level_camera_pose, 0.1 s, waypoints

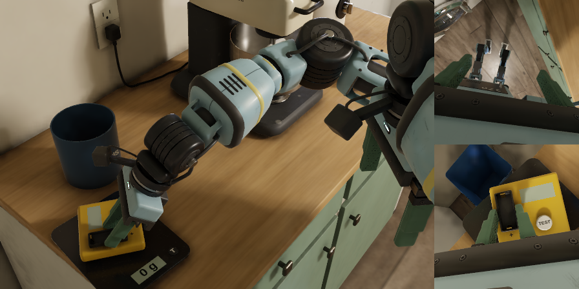R -181 651 535, -55 82 -15, -25 1 97, 30. L 200 420 398, 0 100 0, -9 0 100, 110. Camera 723, 0 65 76, 100 0 0
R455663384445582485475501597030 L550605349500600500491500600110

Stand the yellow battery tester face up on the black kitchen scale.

R455663384444582486476500597000
